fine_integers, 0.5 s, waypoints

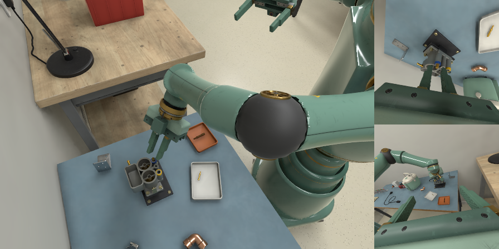R 400 -24 326, 39 87 -29, 88 -45 -15, 110. L 560 366 125, 19 55 -81, -95 30 -2, 22. Camera 378 633 695, 19 -55 -81, -94 -33 1
40050,-2435,32595,-18208,-9873,-12205,11000,55960,36614,12478,-15372,20816,4769,2179

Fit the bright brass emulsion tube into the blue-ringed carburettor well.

40035,-2468,32593,-18210,-9875,-12209,11000,54850,33442,20238,-15390,20813,4781,2179
